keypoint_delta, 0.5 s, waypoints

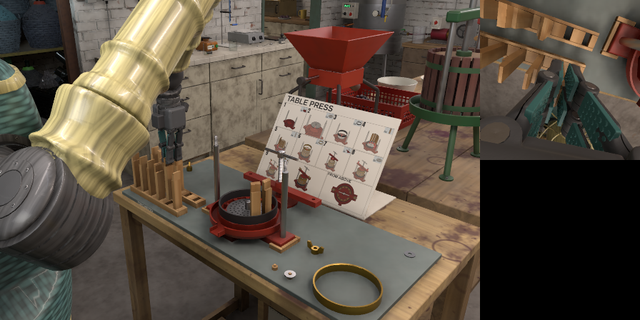R -194 480 1170, 0 100 0, 72 1 -70, 6. Base. Camera 652, 0 39 92, 100 0 0

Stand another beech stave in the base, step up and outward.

R594457534501501492497501505 B500500500
